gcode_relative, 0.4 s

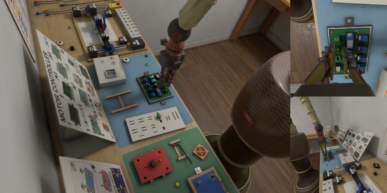R 472 -268 60, 1 1 -100, 99 13 1, 17. Base. Camera 788 252 755, -24 -54 -81, -96 28 10

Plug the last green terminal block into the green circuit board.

G91 G1 X35.6 Y64.0 Z13.0 A7.3 B1.6 C-1.5 S21.9
